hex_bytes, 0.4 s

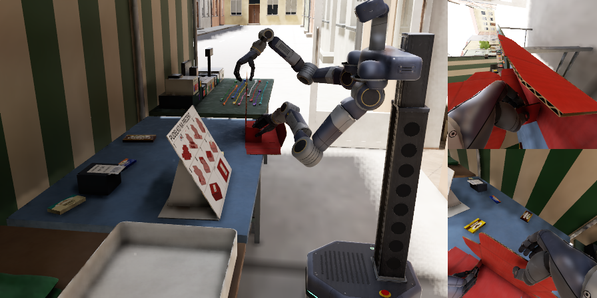R 104 305 2028, 4 96 -26, -100 3 -7, 32, tips 15 23 124, 21 71 125, 4 71 125, -12 70 122, -28 72 109. L 157 555 1904, -75 65 12, -15 0 -99, 0, tips 15 -36 123, 19 -48 124, 2 -48 125, -13 -47 122, -27 -49 109. Base. Camera 1398, 0 31 95, 100 1 0

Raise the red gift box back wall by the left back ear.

7F680B958800800800C838018208008067C68008007C68008007A77FA7FE7BA801800800800800800800FFF8008008007FA80A7F3800800800800800800800800800800800800
